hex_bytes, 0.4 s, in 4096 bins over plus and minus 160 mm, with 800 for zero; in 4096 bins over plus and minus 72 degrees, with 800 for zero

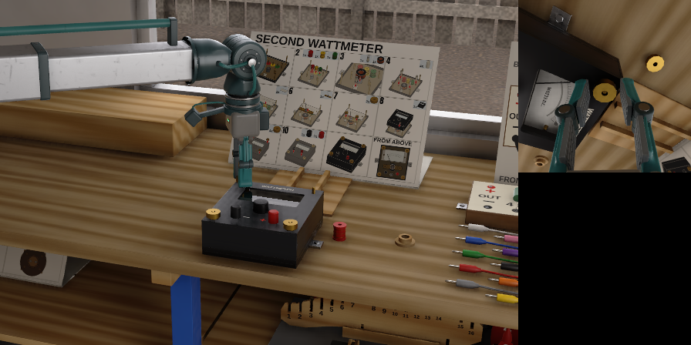R -27 617 1503, 0 100 0, -22 0 98, 33. Base. Camera 702, 0 38 93, 100 -1 0

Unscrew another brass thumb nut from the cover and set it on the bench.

8008008007FE803CEAA73800800800
